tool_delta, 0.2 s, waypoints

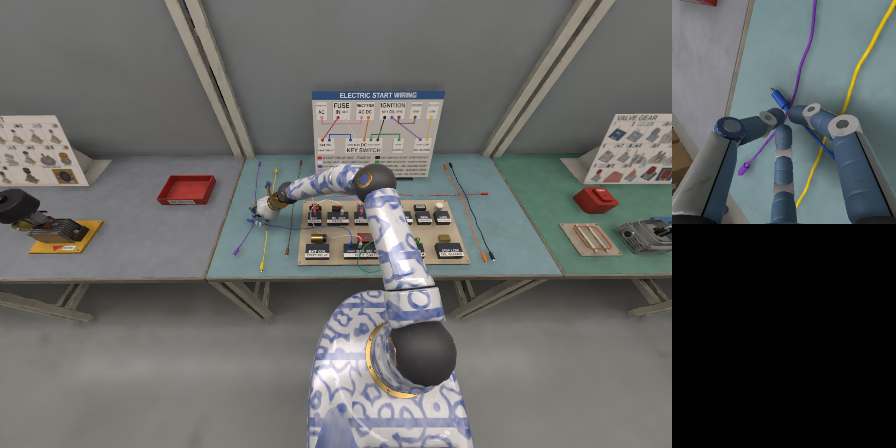R -320 726 546, -66 73 17, 71 68 -17, 8, tips 0 -8 147, 12 7 147, -12 6 146. Base. Head 0 55. Camera 771, 0 82 57, 100 0 0

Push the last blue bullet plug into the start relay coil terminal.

R497498513500499499501t500500500i500500500m500500500 B500500500
